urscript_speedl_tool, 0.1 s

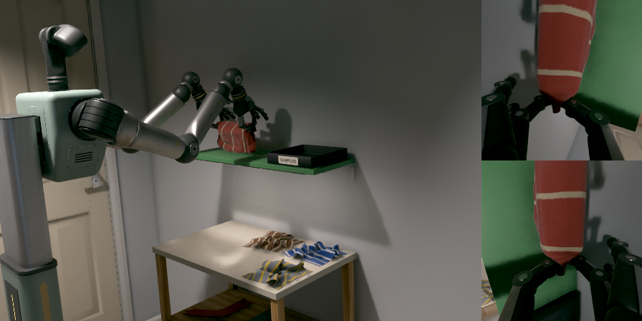R 27 232 2011, 25 87 42, 62 -47 62, 0, tips 0 -8 145, 23 77 145, 0 10 147, -23 77 145. L -111 237 2164, 43 88 20, -65 46 -60, 0, tips 0 3 143, 23 -78 145, 0 -14 144, -23 -78 145. Base. Camera 701, -1 18 98, 100 6 0

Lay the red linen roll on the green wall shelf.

speedl(in_tool([-0.002, -0.036, 0.023, 0.06, 0.00, 0.01]), a=5) # right
rq_move(255) # right
set_thumb([0.000, 0.000, 0.000]) # right
set_index([0.000, 0.000, 0.000]) # right
set_middle([0.000, 0.000, 0.000]) # right
set_ring([0.000, 0.000, 0.000]) # right
speedl(in_tool([-0.003, 0.033, 0.018, -0.09, 0.03, -0.03]), a=5) # left
rq_move(255) # left
set_thumb([0.000, 0.000, 0.000]) # left
set_index([0.000, 0.000, 0.000]) # left
set_middle([0.000, 0.000, 0.000]) # left
set_ring([0.000, 0.000, 0.000]) # left
set_base([0.000, 0.000, 0.00])
